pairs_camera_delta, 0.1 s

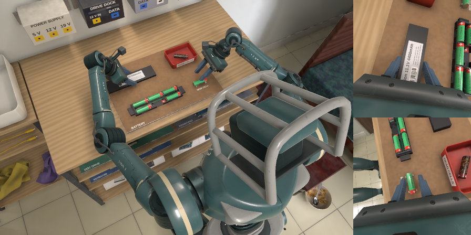R 100 -185 1104, -56 58 60, -43 -81 38, 32. L -201 -173 1117, 46 15 88, 47 80 -38, 56. Base. Camera 1751, 6 -46 -89

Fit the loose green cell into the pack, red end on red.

R: position x=+5 y=+10 z=-1 rotation rx=-0.6 ry=-1.2 rz=-2.0 | L: position x=+0 y=+0 z=+0 grip=-11 | base forward=+0 left=+0 turn_left=+0.0
